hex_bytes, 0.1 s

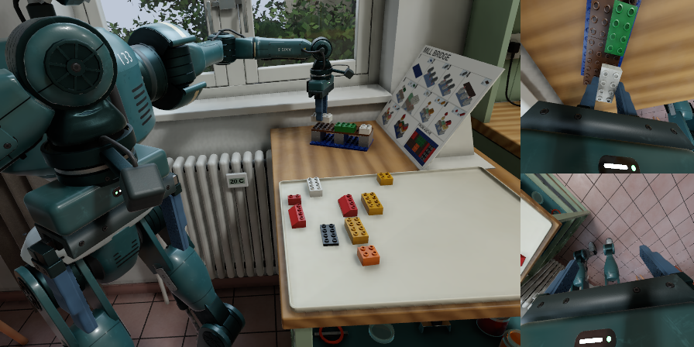R -148 239 253, 0 100 0, -53 0 -85, 110. L 171 367 1063, 0 100 -1, -48 -1 -88, 30. Base. Camera 1315, -4 47 88, 100 9 0

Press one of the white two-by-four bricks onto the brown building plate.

800800800800800800000800800846800800800FCC800800800
